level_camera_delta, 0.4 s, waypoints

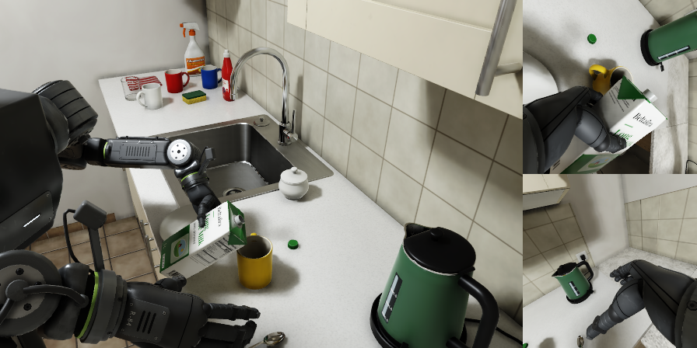R -57 368 323, 38 60 70, 86 4 -50, 81, tips 13 -10 103, 18 89 104, 3 90 105, -11 90 102, -24 88 86. L -111 574 693, 5 17 -98, -57 -80 -17, 54, tips 12 -8 104, 18 -74 106, 3 -75 105, -11 -75 102, -23 -75 92. Camera 706, 0 53 85, 100 1 0

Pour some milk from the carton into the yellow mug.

R500500500500500500500 L502501498496497527485t507480498i500513500m500505499r499503500l500502501
